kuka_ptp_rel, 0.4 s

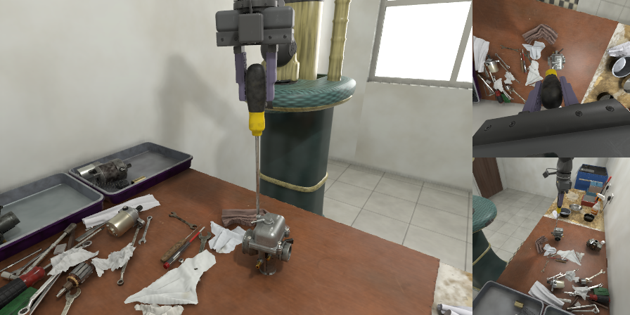R joints 4 42 50 86 -33 67 -152, 541 241 345, 0 3 -100, -40 91 2, 34. Torso joints 724. Camera 923 501 437, -71 -57 -41, -62 79 -3

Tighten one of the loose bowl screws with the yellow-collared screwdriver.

PTP_REL {A1 0.28, A2 -0.30, A3 0.09, A4 0.55, A5 0.10, A6 -0.24, A7 0.09}
GRIP(30.1)
